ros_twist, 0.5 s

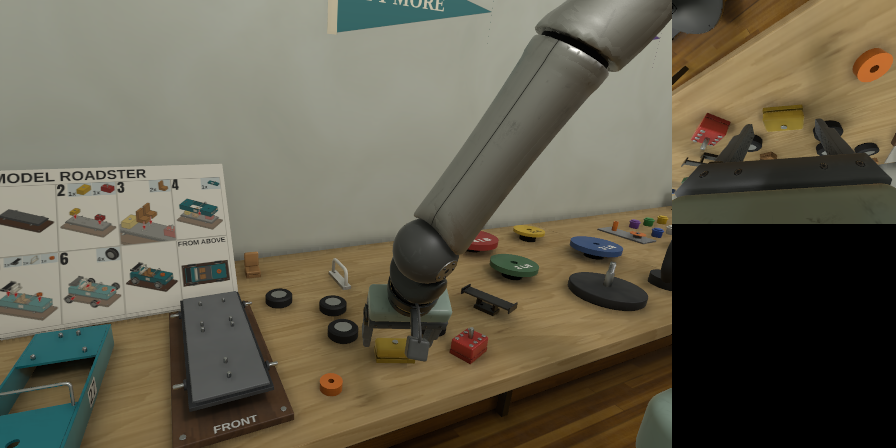R 322 -349 886, -19 -44 -88, 92 -39 0, 88. Base. Camera 638 93 1250, -39 -87 -31, -91 40 3

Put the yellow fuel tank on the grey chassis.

twist: {linear: {x: -0.011, y: -0.024, z: -0.046}, angular: {x: 0.00, y: 0.00, z: 0.00}}
gripper: {position: 0.088}
cmd_vel: {linear: {x: 0.000, y: 0.000}, angular: {z: 0.000}}
